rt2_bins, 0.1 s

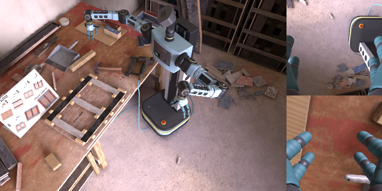R 345 -708 922, 0 1 -100, 80 60 0, 64, tips 18 -40 131, 19 40 131, -19 40 131, -19 -41 131. L 311 421 1043, 0 0 -100, 0 -100 0, 112, tips 19 66 131, 19 -66 131, -19 -66 131, -19 66 131. Base. Camera 1014 974 2382, -35 -47 -81, -80 60 -1

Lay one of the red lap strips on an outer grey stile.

0 128 128 128 128 128 128 109 128 128 128 128 128 128 128 128 128 128 128 128 128 128 128 128 128 128 0 128 128 128 128 128 128 128 128 128 128 128 128 128 115 117
